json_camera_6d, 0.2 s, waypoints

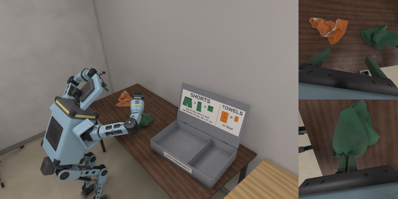R -105 124 1875, -5 73 68, 81 -37 45, 5. L -427 -117 2059, 52 63 57, 33 46 -82, 110. Base. Camera 1267, -9 -84 -53
{"right": {"position": [-0.105, 0.124, 1.875], "rotation": [-0.582, -0.576, 0.574, 0.812, -0.372, 0.450], "gripper": 0.005}, "left": {"position": [-0.427, -0.117, 2.059], "rotation": [0.785, -0.619, -0.033, 0.331, 0.465, -0.821], "gripper": 0.110}, "base": [0.000, 0.000, 0.000]}

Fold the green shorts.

{"right": {"position": [-0.111, 0.089, 1.858], "rotation": [-0.562, -0.657, 0.503, 0.821, -0.370, 0.434], "gripper": 0.000}, "left": {"position": [-0.426, -0.116, 2.058], "rotation": [0.783, -0.611, -0.117, 0.247, 0.478, -0.843], "gripper": 0.110}, "base": [0.000, 0.000, 0.000]}
